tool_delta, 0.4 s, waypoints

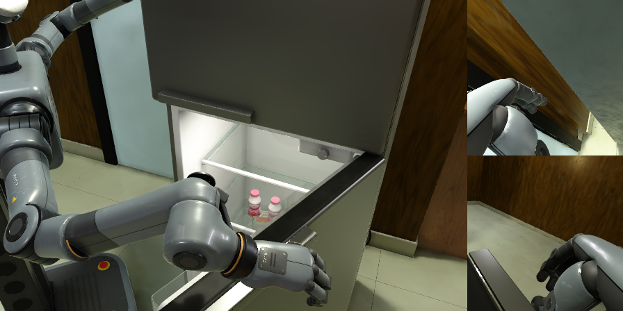R 109 548 430, 32 91 28, 93 -25 -25, 17, tips 17 31 123, 25 66 125, 6 63 124, -14 65 121. L -229 505 1488, 0 100 0, -92 0 -38, 96, tips 17 13 122, 29 -106 123, 6 -107 125, -18 -107 121. Camera 1600, 0 58 82, 100 0 0

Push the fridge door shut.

R543420494510516475490t500504500i500492500m500492500r501490500 L500500500
